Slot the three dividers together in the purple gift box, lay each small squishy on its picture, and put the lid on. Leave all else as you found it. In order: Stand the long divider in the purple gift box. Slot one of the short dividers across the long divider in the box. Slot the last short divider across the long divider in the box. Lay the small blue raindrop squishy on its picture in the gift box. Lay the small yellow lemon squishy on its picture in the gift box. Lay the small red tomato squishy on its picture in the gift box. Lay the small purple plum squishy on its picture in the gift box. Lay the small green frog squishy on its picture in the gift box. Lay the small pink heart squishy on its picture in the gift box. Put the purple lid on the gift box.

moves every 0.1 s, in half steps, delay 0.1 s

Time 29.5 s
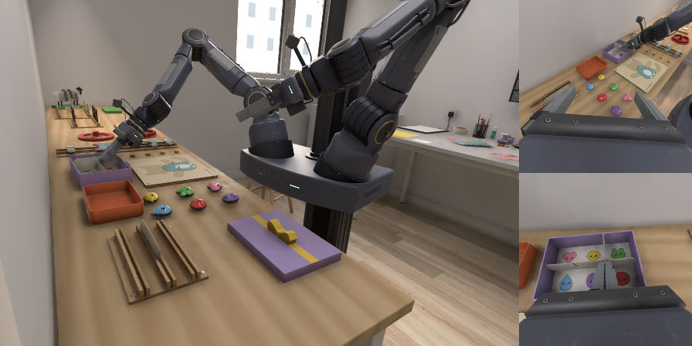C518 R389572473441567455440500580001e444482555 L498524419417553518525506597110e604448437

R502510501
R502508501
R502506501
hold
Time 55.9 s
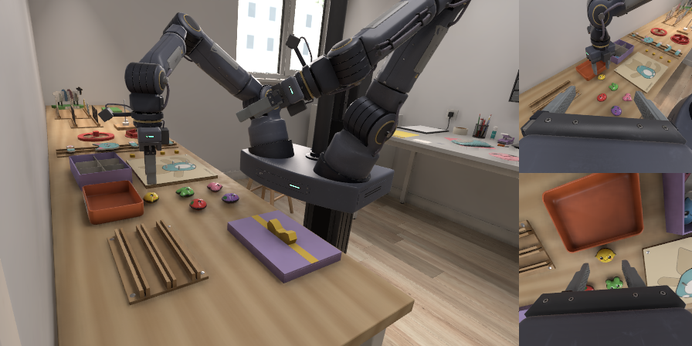C518 R441567427500600500462500593060e446478499 L498524419417553518525506597110e604448437

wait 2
R501504503500496500500
R499512502500492500500
R497522501500488500500
R497530501500486500500
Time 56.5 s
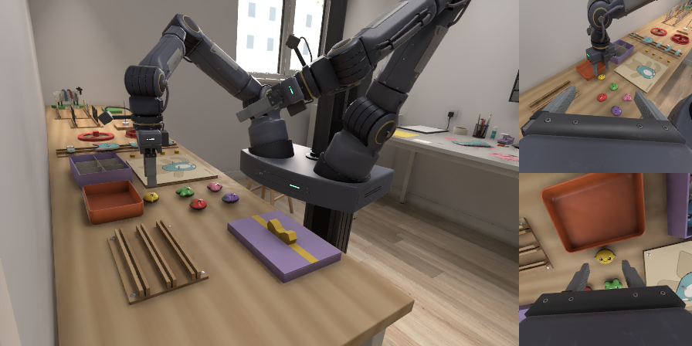C518 R441569427500600500458500591060e445479498 L498524419417553518525506597110e604448437

R499538502500490500500
R500542500
R500534500
R501522503497498501465
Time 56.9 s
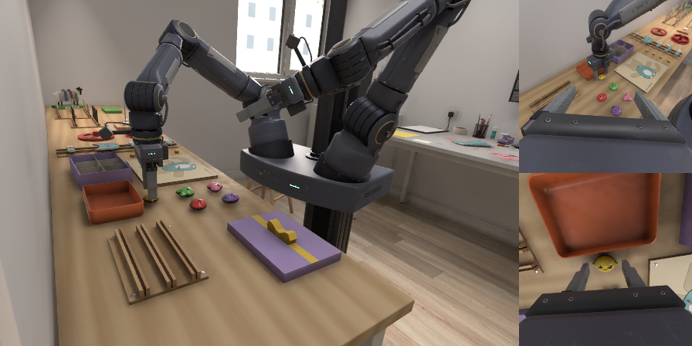C518 R440578427500600501453500588060e443483496 L498524419417553518525506597110e604448437

R501510503
R499504502500500500500
hold
hold
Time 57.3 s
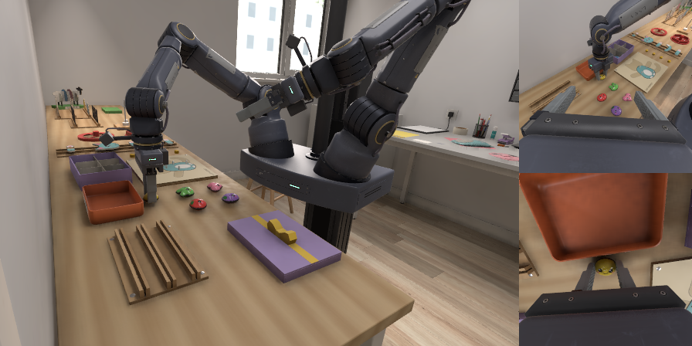C518 R440580427500600500452500588032e443484496 L498524419417553518525506597110e604448437

R502498501500500500497
R502498501500500500490
hold
R502498501500500500509
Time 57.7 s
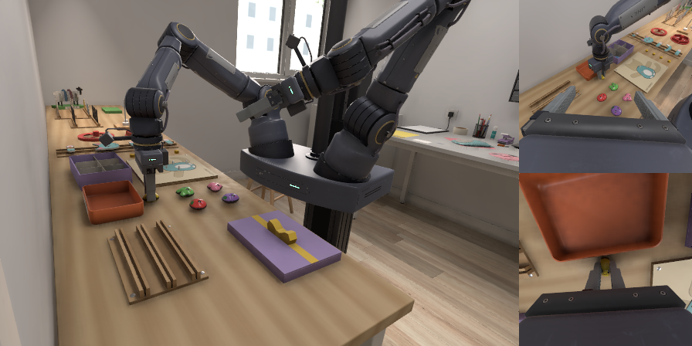C518 R440580427500600500452500588016e443484496 L498524419417553518525506597110e604448437

hold
hold
hold
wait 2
R501486503
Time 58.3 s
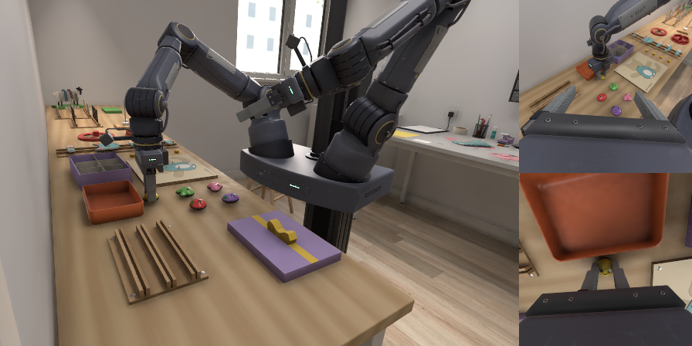C518 R440580427500600500452500588025e443484496 L498524419417553518525506597110e604448437

R501468503
R502446501
R497428501
R485416509
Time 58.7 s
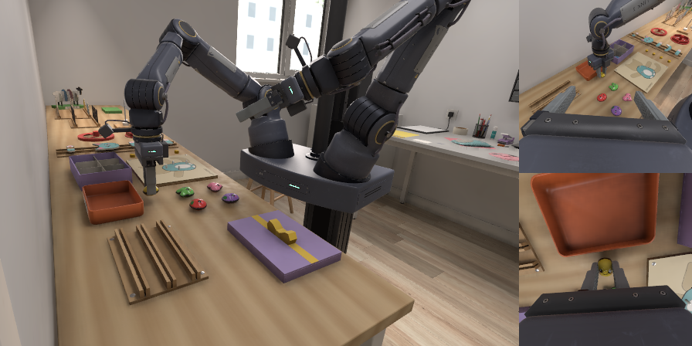C518 R440574427500600500452500588025e444481497 L498524419417553518525506597110e604448437

R472416521499498502500
R446440536499496502500
R425472548499494502500
R414492555499494502500
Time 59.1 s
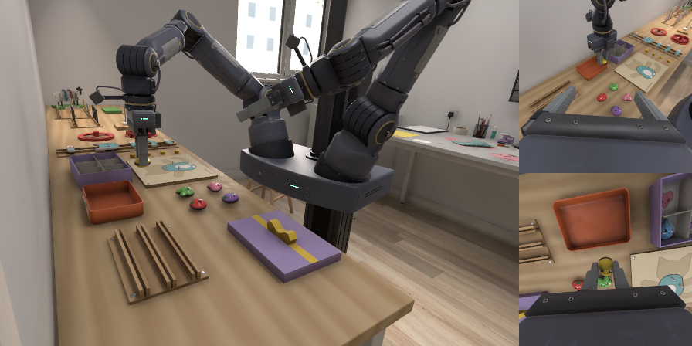C518 R433557431499600499451500587025e446475505 L498524419417553518525506597110e604448437

R411496556498494504500
R414498555498494504500
R413500556498492504500
R414500553498492504500
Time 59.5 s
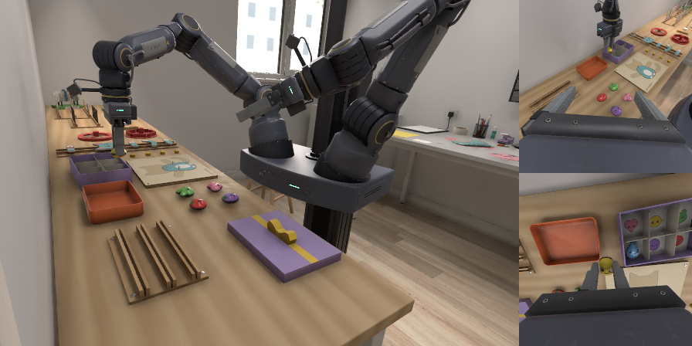C518 R414556443497600498447500585025e442476514 L498524419417553518525506597110e604448437

R412500554498494504500
R414500555498494504500
R420506551498494504500
R434520542499496502500
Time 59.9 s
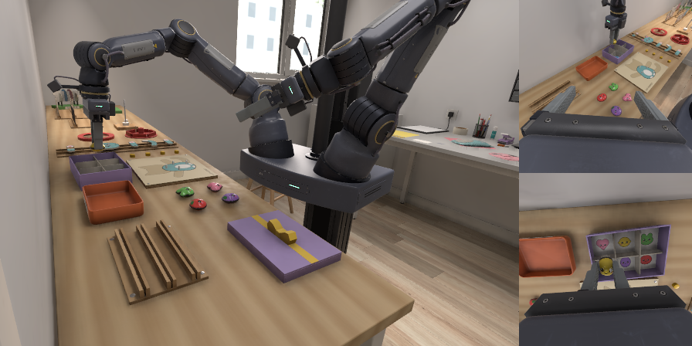C518 R395557454496600497442500582025e439480520 L498524419417553518525506597110e604448437

R458536528499498502500
R479536513499498502500
R496526505
R502512501
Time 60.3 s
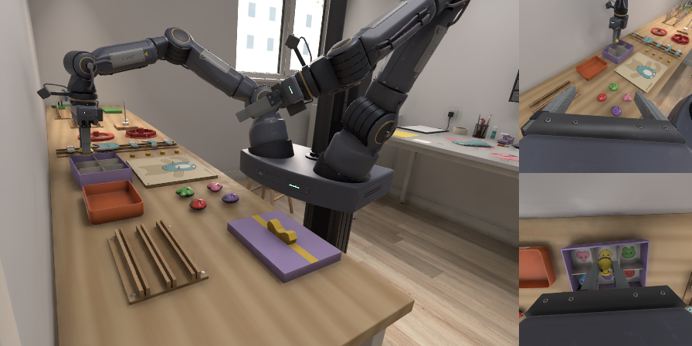C518 R384563461495600496440500580025e435486522 L498524419417553518525506597110e604448437

hold
hold
hold
R504512500
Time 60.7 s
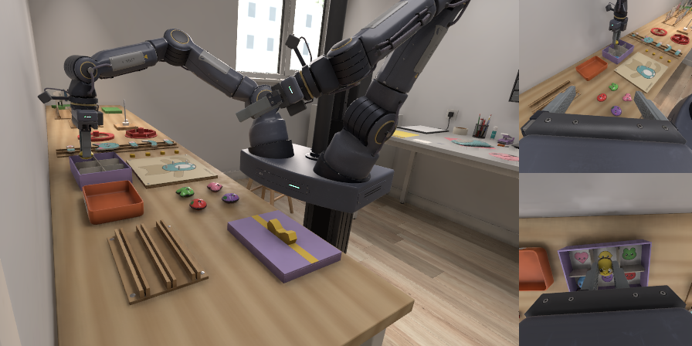C518 R384565461495600496440500580025e435486522 L498524419417553518525506597110e604448437

R504526500
R502540501
R502544501
R502538501
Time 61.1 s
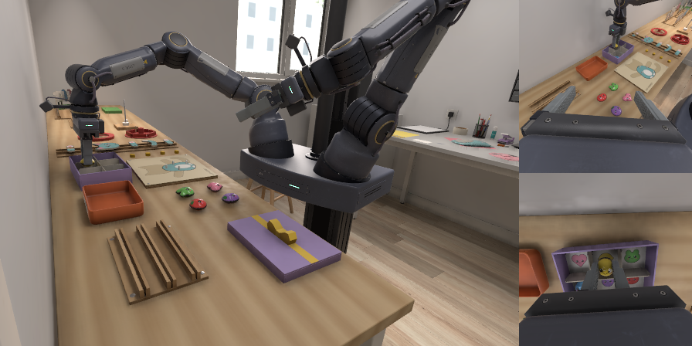C518 R384572461495600496440500580025e434488522 L498524419417553518525506597110e604448437

R502528501500500500514
R502516501
hold
R502500501
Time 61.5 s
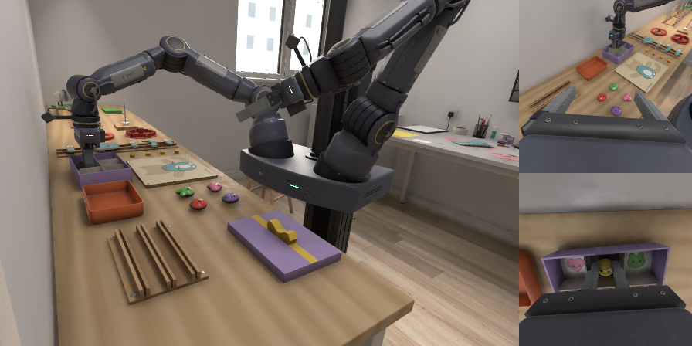C518 R384578461495600496440500580029e432491521 L498524419417553518525506597110e604448437

hold
hold
hold
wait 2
R502482501 L514502493500498500500
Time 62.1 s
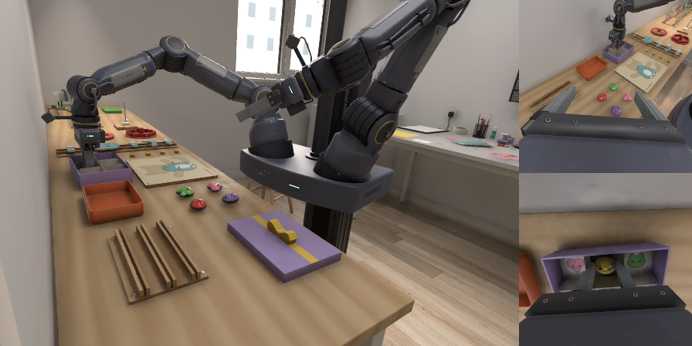C518 R384578461495600496440500580039e432492521 L498524419417553518525506597110e604448437

R502464501 L526508485500496500500
R504440500 L544514473501492498500
R508422497500496500511 L560520462503490497500
R530416487500488500500 L572524454503488497500
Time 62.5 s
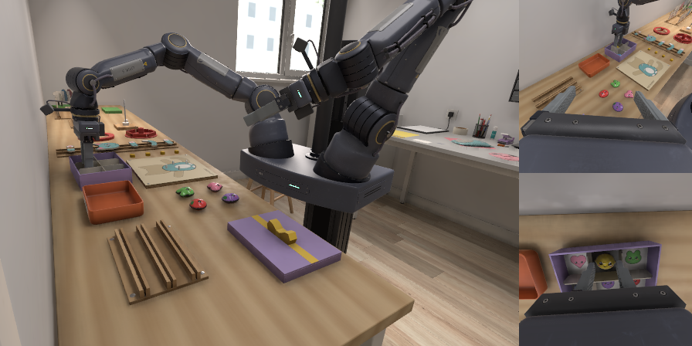C518 R384571461495600496440500580039e434488522 L503526415417553516522506597110e607448439

R553428477502478501500 L578528449502488496500
R574452469502468501500 L584530445503486497500
R585480464503464499500 L584530445503486497500
R589494460503462499500 L584530445502486496500
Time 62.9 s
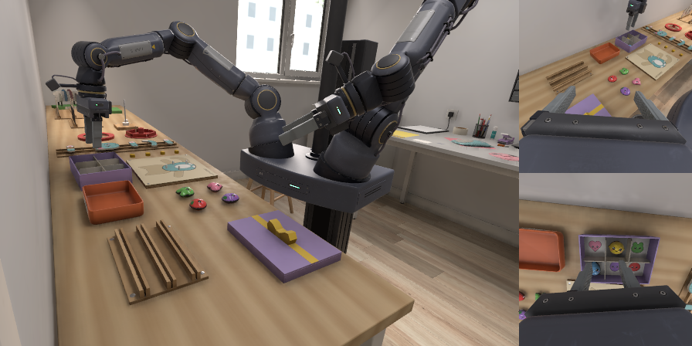C518 R395556456495600496428499570050e439480523 L520532404417555509513503599110e609448443

R586498463503464499500 L581530448502486496500
R587500463501464498500 L572526453502488496500
R586500463501464498500 L560522460502490496500
R588498461503462499500 L545516471502492496500
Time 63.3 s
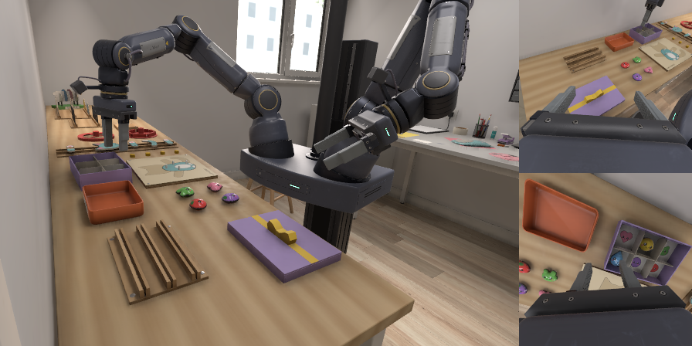C518 R414555447496600497412498547050e442476521 L537538393417556501503501600110e606448441

R588498461503462499500 L529510484
R588500461501462498500 L514504493500498500500
R588500461501462498500
R585498464503464499500
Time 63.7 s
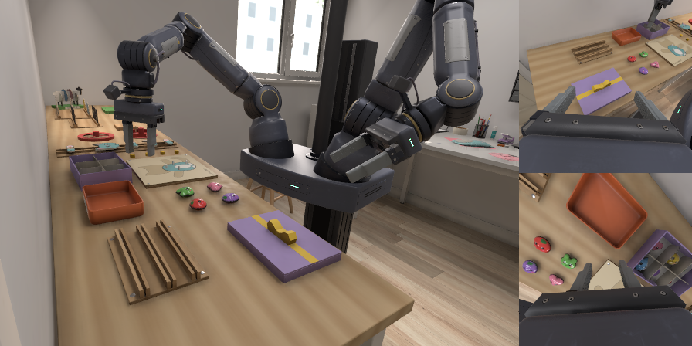C518 R433555438498600497402498519050e443475515 L544541388418557499499500600110e604448439

R587498463503464499500
R587498463501464498500
R586500463501462498500
R585502464503464499500
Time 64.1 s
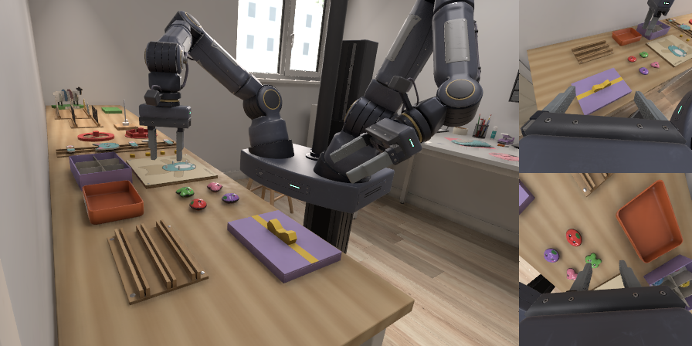C518 R452555430499600499400499491050e445475506 L544541388418557499498500600110e604448439

R582510465503466499500
R566532474500472500500
R539552484500484500500
R518548493500492500500e491530475
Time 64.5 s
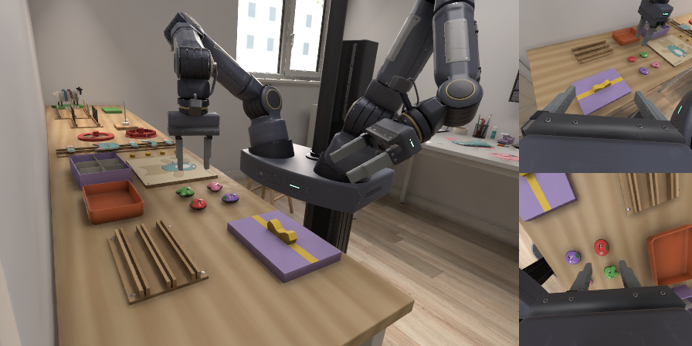C518 R469559422499600500406500466050e447479494 L544541388418557499498500600110e604448439

R504530500
R501514503
R501506503
hold
